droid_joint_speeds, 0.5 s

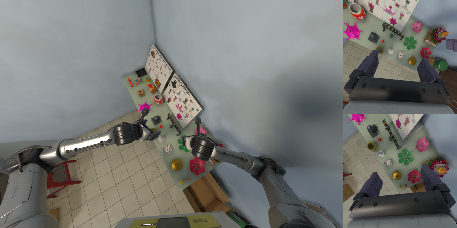R joints 20 34 -57 137 15 -102 62, 343 -123 438, 42 4 -91, 9 -100 0, 94. L joints 49 48 -79 130 39 -60 -141, 401 96 467, 35 -46 -81, -71 -69 9, 94. Torso joints 732. Base. Camera 219 -3 1058, 40 -2 -91, -6 -100 0

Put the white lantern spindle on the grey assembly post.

[0.00, 0.00, 0.00, 0.00, 0.00, 0.00, 0.00, 0.00, 0.00, 0.00, 0.00, 0.00, 0.00, 0.00, 0.00, 0.00, 0.000, 0.277, 0.135, -0.538]
